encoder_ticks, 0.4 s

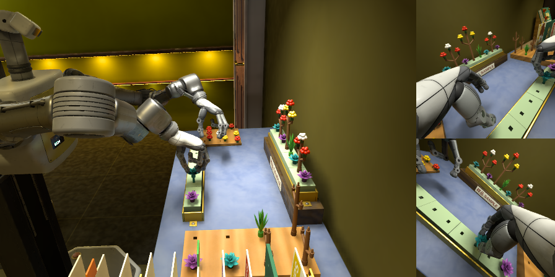R joints 98 55 -106 134 44 -67 107, 570 -79 92, 1 -1 -100, 99 13 1, 16, tips 16 33 134, 26 64 135, 6 67 135, -11 45 63. L joints 41 51 -31 120 64 -66 45, 630 141 112, -9 -41 -91, -92 39 -9, 62, tips 12 -12 134, 25 -89 136, 7 -90 135, -11 -44 71. Torso joints 629. Base. Camera 640 -918 586, -2 91 -42, 100 0 -5
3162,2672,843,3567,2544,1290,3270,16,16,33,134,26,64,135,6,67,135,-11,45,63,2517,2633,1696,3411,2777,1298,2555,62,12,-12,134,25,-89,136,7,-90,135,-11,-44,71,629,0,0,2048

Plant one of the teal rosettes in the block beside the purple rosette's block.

3148,2665,836,3560,2525,1292,3266,1,14,40,132,25,62,135,6,63,134,-11,46,62,2518,2632,1695,3410,2778,1298,2555,62,13,-12,134,25,-89,136,7,-90,135,-11,-44,71,628,0,0,2048
